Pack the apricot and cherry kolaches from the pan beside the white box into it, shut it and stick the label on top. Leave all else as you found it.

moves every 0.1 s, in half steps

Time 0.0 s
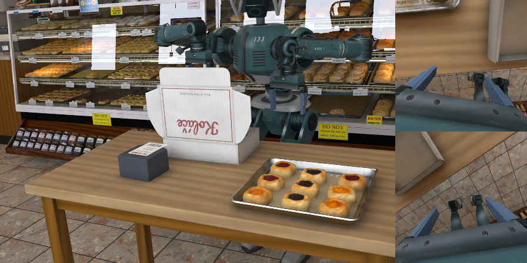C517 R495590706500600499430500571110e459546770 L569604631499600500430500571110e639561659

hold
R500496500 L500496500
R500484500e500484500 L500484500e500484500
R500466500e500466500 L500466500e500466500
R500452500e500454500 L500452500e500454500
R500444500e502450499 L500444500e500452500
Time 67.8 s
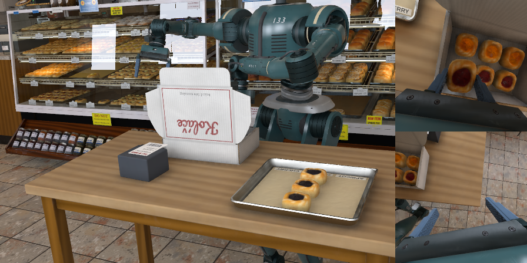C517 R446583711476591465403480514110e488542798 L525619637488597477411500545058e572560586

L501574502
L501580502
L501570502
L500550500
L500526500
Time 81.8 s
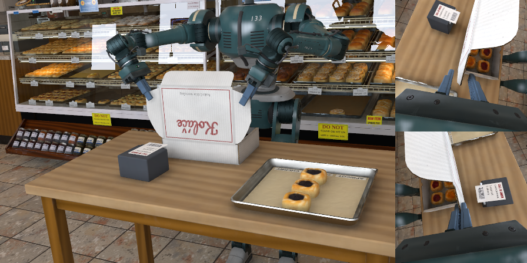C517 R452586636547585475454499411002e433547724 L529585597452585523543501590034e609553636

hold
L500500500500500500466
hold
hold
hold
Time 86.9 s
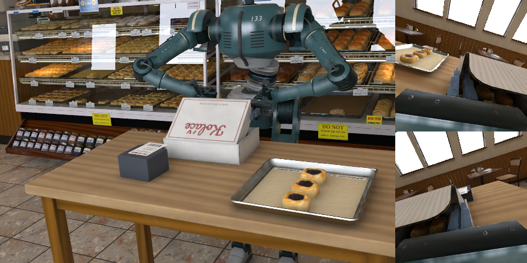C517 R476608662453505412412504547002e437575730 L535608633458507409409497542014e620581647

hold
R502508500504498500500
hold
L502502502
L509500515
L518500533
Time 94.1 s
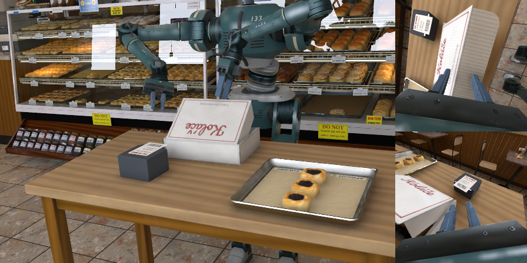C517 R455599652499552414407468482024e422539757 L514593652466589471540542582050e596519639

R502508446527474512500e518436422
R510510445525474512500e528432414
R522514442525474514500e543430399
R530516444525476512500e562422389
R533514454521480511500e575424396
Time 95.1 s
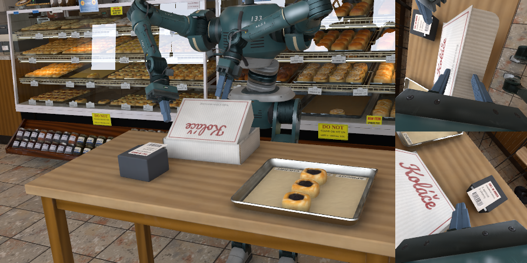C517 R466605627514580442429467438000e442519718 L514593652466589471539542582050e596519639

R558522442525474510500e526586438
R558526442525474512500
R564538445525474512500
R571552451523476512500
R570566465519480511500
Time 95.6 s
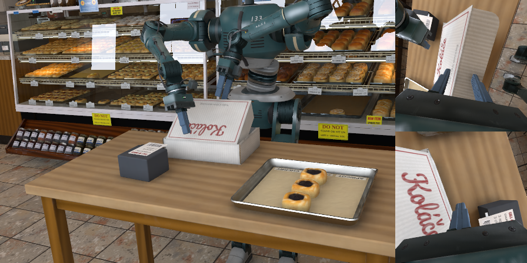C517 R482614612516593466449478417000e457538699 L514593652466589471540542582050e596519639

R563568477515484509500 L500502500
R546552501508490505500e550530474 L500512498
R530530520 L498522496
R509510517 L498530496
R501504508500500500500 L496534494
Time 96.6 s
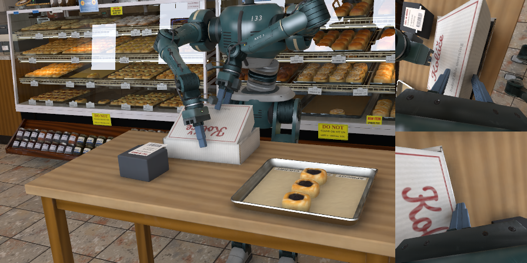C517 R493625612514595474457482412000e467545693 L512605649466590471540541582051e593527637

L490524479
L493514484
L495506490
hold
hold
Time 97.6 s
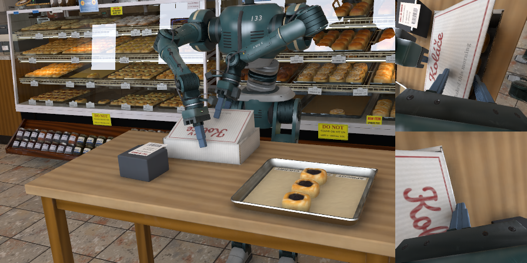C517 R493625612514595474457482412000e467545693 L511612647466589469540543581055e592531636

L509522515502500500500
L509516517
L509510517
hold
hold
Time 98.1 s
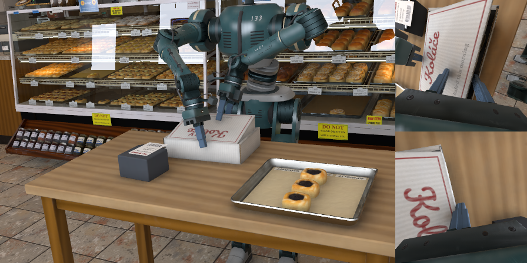C517 R493626612515596474457483411000e467545693 L513615650466589470540543581055e591533636

hold
hold
hold
L502504506502500500527e494496502
L507506512
L509508515
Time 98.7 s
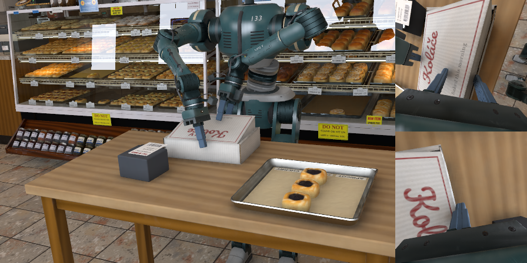C517 R493626612515596474457483411000e467545693 L514615652466589470540542582065e591533636

L507508514
L505508512
R500496498498500502500 L503512510
R495476490492502507500 L503522510
R491452483485504511540 L505528510
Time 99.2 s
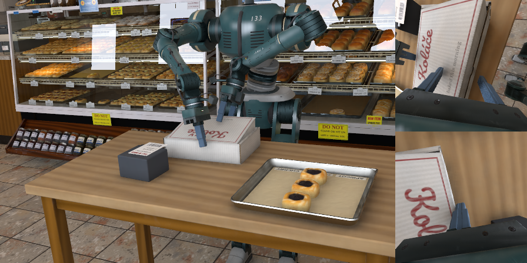C517 R493624612513595472457480412000e466544693 L515618654466589470539543581082e590535636

R478436480479506516540 L503530508
R465436485475508520540 L502530506
R448450496473508520540e468446524 L502524502
R434470509471508520540e452468532 L502518500
R421486520471508520540e439488541 L500516500
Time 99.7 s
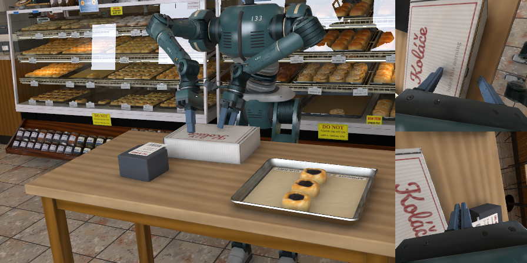C517 R482610610494587451457454422007e459530698 L515624655466589470540543581082e589540635

R418494524473508520540e437504543 L500516500
R414498524474508522540e437514547 L500512500
R416500524472508522537
R427498521475506518500
R443498518481506513500
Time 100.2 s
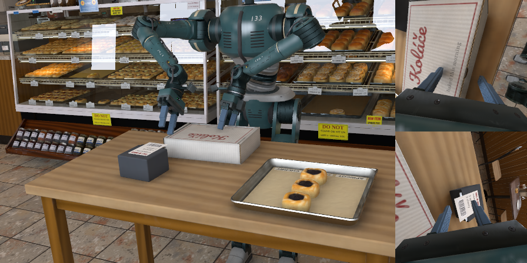C517 R461609616476570433463430439052e444533710 L515626655465588469539544581082e589541635

R467498508
R486500501496502504500
hold
R500502500500500500500
R500502500
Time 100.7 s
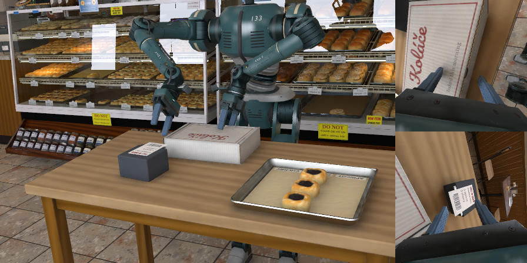C517 R457609618472566430465425443062e442534712 L515626655465588469539544581082e589541636

R498504496 L500506500
R487518485e500526496 L500484500504500498500
R476532474e502540494 L502456498504500498460
R476538470 L503426488504500498460
R484530471500500500460 L510414477506500498460e542432503
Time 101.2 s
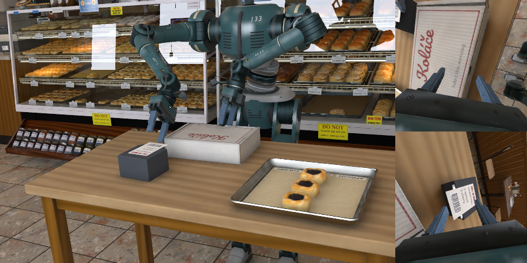C517 R453614613473566430464426443062e443540711 L516618655467589470540542582069e591535636

R493518480500500500460 L525430452510500495460e562440503
R497508492500500500460 L537458431516500493460
R495500492498500500460 L544480415519500491460
R498500496498500500460 L546490412519500491460
R500500500 L548492414517500491467
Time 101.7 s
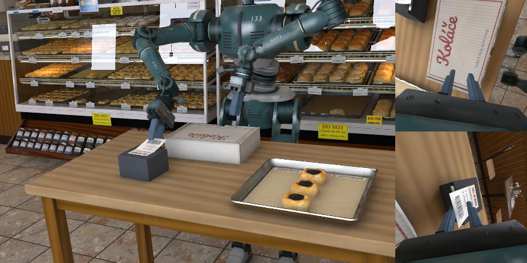C517 R452617611473566430464426443022e444542709 L525606637472595483542528587024e609526637

L548494414517500491500
L550494412519500489500
L548494416519500489500
L537492431516502493500
L528496450510502495500e502504500
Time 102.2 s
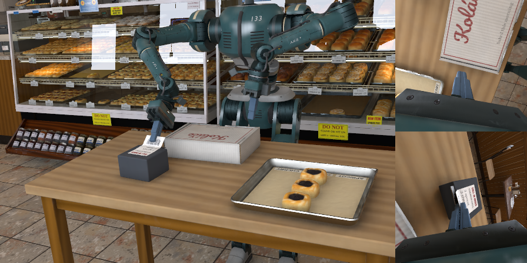C517 R452617610473566430465425443000e444543709 L537604616480598499543510590000e617530637

L516498471
L505498490500500498500
hold
hold
R498478496
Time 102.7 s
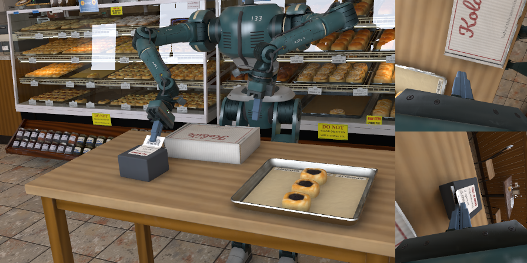C517 R452617610473566430465425444000e444543709 L539604612481598501544507590000e617530637

R493454490
R491430485
R493426488
R506420498
R523426510e499448512
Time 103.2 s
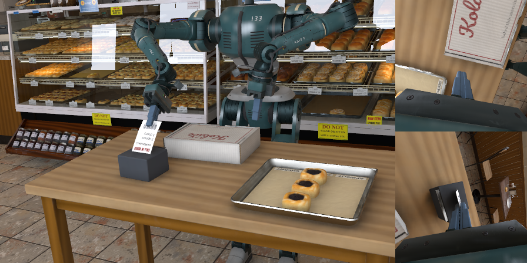C517 R451600608473566430464426444000e444533710 L539604612481598501544507590000e617530637

R550450528500496500500e499456512
R571482545
R584502554502496500500
R586504552502494500500
R588504554500494500500
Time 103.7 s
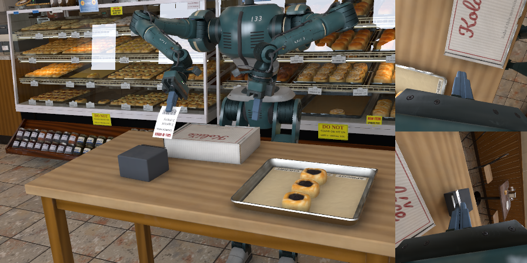C517 R469594619476566429466426442000e443526712 L539604612481598501544507590000e617530637

R586506554500494500500e515492487
R586506554
R586504554500496500500
R588506554500494500500
R582506552500494500500
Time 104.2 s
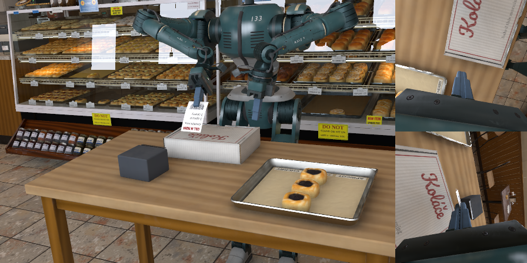C517 R492595633479566428469425441000e448526708 L539604612481598501544507590000e617530637

R569504543e530498474
R552504532502498500500
R527502518502498500500
R508502505
hold
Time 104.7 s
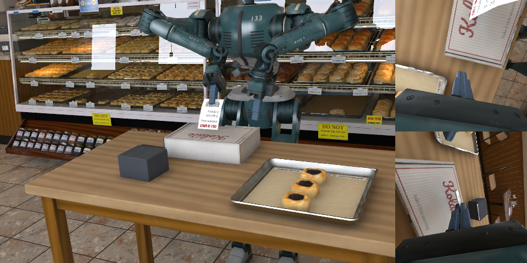C517 R504596640480566428470426440000e453526704 L539604612481598501544507590000e617530637

hold
R500524502 L477506510500500496500
R500548504 L451512518499500492500
R503562510 L428518527499500490500
R507560514e511538485 L418518532499498488500
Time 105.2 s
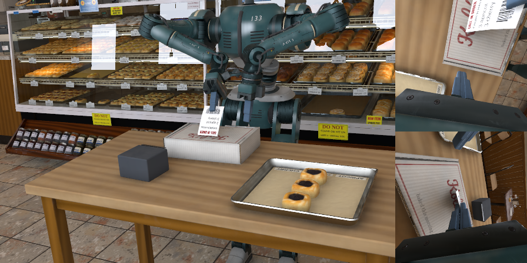C517 R504604641481566428470426440000e453532702 L530606615486599501544506590000e607530636

R509556519e513536485 L412520536497500486500e390504502
R510548521 L408520537497500486500e386504510
R507542520 L410524537497500488500e393514516
R509536517 L418526534497500490500e401520521
R507522510 L436530531497500492500e419520522
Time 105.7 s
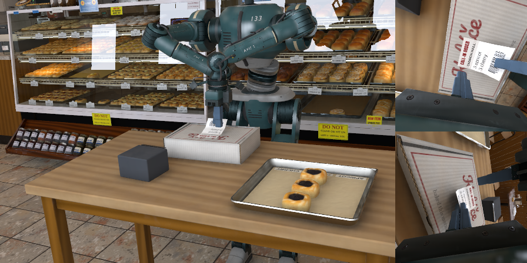C517 R506616646480566428471426440000e456540699 L507612625497600499544502590000e579533638

R502506504 L452536528
L464536525
L473532520
L485524511
L496518504
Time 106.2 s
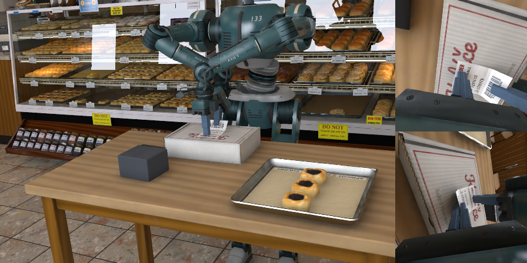C517 R506617646481566428471426440000e456541699 L498620630499600498544502590000e568539642

L502512500
hold
hold
R498498498500500500514
R498494498
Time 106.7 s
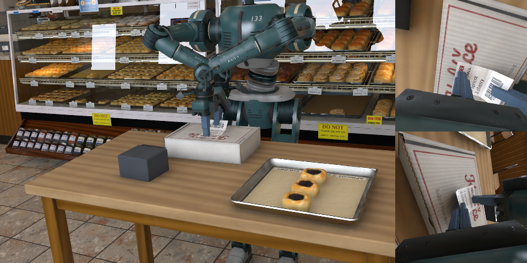C517 R506617646480566428471426440001e456541699 L498620630499600498544502590000e568539642

R505492512
R512490533
R504482552
R480474560500500500540 L502508500
R450466556502500500540e451462542 L502500500
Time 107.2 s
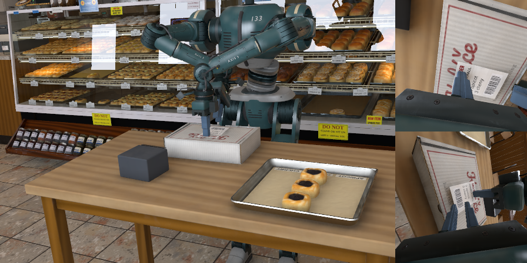C517 R506613655480566428471426440023e453539701 L498620630499600498544502590000e568539642

R430462551506500498540e433448565 L507490508
R417462542512500495540e420442590 L518486533
R410462537517500491540e422438612 L528492554
R410462529521500488540e423454630 L521508545
R408464525523500488540e424486644 L509518519
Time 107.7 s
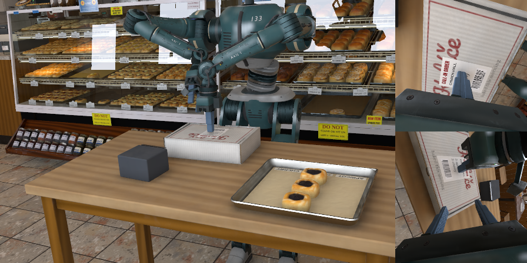C517 R485603667485575436467435432068e434525726 L503619638499600498544502590000e572536641

R406466525523500486532e442500643 L500516502
R406464525523500486500e460502633
R407462523523498488500e474506616 L500498500
R411466522523498488500 L503488508
R425472521519498491500 L514486531
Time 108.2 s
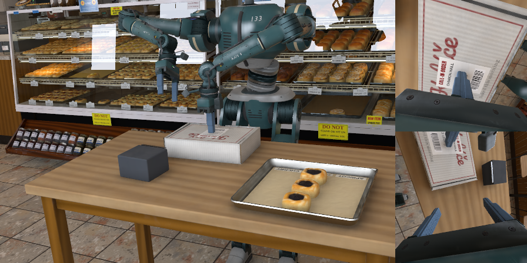C517 R462594673496588453460455420100e424526759 L503620639499600498544502590000e572536640

R445476516516500493500 L526494552e514478497
R471488510510500495500 L521510541e506486500
L507518516
L500516502
L500508500
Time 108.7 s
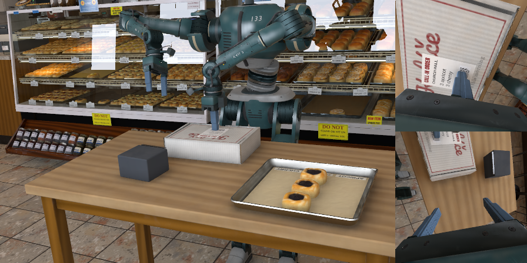C517 R454591676500591459459463417100e423526764 L507621647499600498544502590000e574533640

hold
hold
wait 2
L500482500
R500500498 L504456498502500500540
L519432491500500504540
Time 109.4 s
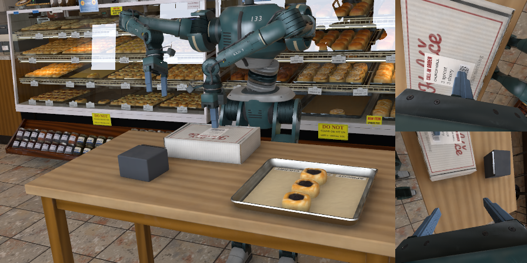C517 R454591676499591460459463417100e423526764 L507617647499600498544502590000e575531640

L543424483498500506540e564448491
L564436473497500508540e587450490
L578454468495502510540e604464490
L586462464495502512540e616474496
L588464464495502512540
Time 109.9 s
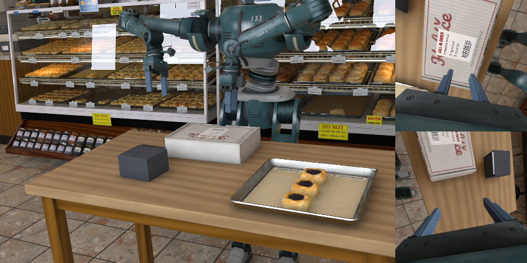C517 R454591675499591460459463417100e423526764 L523602640490599495544509589042e599521638

L588464464495500512540
L586464466495500512540
L586464466495500512539
L584466466495502510500e611508534
L570472471497502508500e589510534
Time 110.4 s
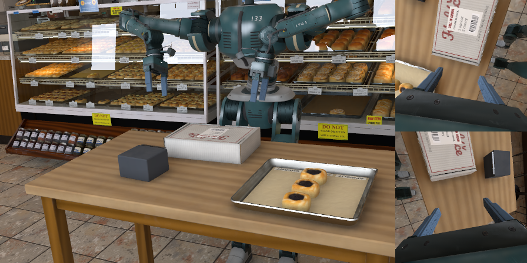C517 R454591676499591459459463417100e423526764 L546592631478597490543518588087e630521643

L553478478498500506500e566510529
L529490488
hold
L500500500500500500500
L498500500
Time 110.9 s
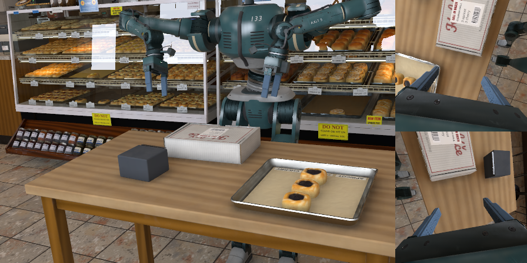C517 R454591676499591460459463417100e423526764 L553590628476596490543520588099e639523647

hold
hold
hold
hold
hold
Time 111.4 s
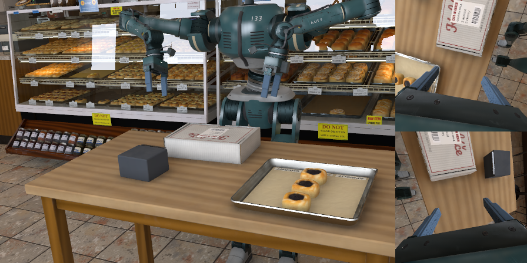C517 R454591676499591460459463417100e423526764 L553590628475596490543520588099e639523647

done
